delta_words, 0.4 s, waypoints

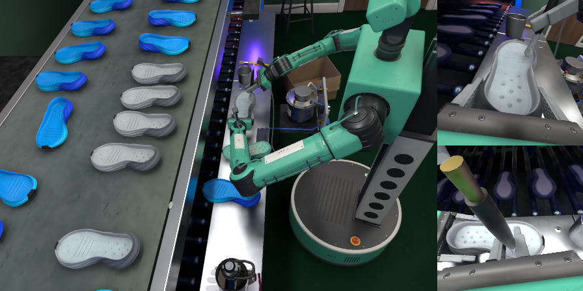R 31 1114 1223, -79 61 2, 0 -3 100, 15. L -12 1198 1119, 10 41 91, 99 1 -12, 97. Base. Camera 1920, -8 78 62, 99 11 0

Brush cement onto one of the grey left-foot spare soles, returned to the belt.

R left 32 up 5 near 131 tipaway 0 close 15 L left 1 down 1 tipaway 1 close 6 B500500500
